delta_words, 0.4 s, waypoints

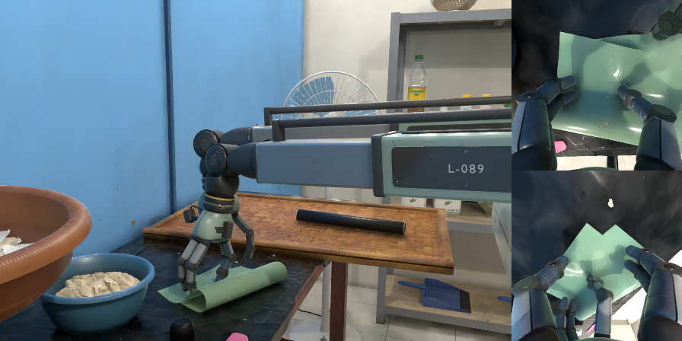R -66 375 999, 12 98 -14, 99 -11 8, 82, tips 0 -50 145, 12 49 147, -12 49 147. L -99 391 900, -17 98 -6, 65 16 74, 61, tips 0 40 145, 12 -38 146, -12 -38 147. Camera 415, 0 18 98, 100 0 0

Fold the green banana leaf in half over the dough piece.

R left 1 down 1 near 2 tipaway 0 open 1t500500500i500500500m500500500 L left 1 down 3 near 2 tipnear 1 open 1t500500500i500501500m500500500
